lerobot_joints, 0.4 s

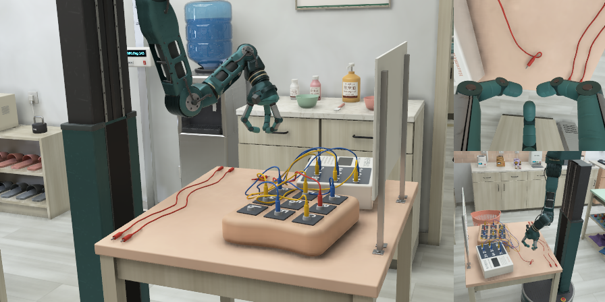R joints -63 9 112 -44 -111 -114, 296 265 151, 0 0 -100, -92 40 0, 24, tips 0 -20 137, 18 10 136, -17 10 136. Torso joints 794. Base. Camera 912 -1449 552, -39 89 -24, 92 39 -4
{"j1.pos": -62.9, "j2.pos": 9.0, "j3.pos": 112.0, "j4.pos": -43.7, "j5.pos": -111.2, "j6.pos": -113.6, "grip.pos": 16, "thumb_x.pos": 0.0, "thumb_y.pos": -20.4, "thumb_z.pos": 136.5, "index_x.pos": 17.7, "index_y.pos": 10.2, "index_z.pos": 136.3, "middle_x.pos": -17.3, "middle_y.pos": 10.0, "middle_z.pos": 136.2, "t1.pos": 794.5, "forward.pos": 0.0, "left.pos": 0.0, "turn_left.pos": 0.0}

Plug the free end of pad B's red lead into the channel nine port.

{"j1.pos": -63.1, "j2.pos": 7.0, "j3.pos": 99.4, "j4.pos": -41.4, "j5.pos": -105.5, "j6.pos": -96.7, "grip.pos": 16, "thumb_x.pos": 0.0, "thumb_y.pos": -20.4, "thumb_z.pos": 136.6, "index_x.pos": 18.0, "index_y.pos": 10.2, "index_z.pos": 136.5, "middle_x.pos": -17.6, "middle_y.pos": 10.0, "middle_z.pos": 136.4, "t1.pos": 794.5, "forward.pos": 0.0, "left.pos": 0.0, "turn_left.pos": 0.0}
